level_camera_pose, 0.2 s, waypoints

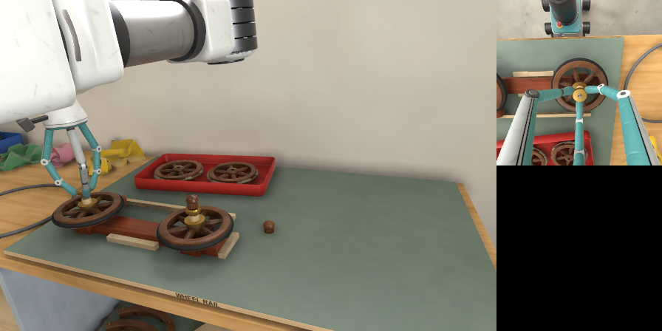R -376 305 654, 0 100 0, -62 0 78, 24, tips 0 -17 199, 16 10 200, -16 10 199. Base. Camera 415, -2 38 92, 100 6 0
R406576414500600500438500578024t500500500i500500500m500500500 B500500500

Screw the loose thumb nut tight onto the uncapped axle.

R406577414500600500447500585009t500513496i483489494m517490493
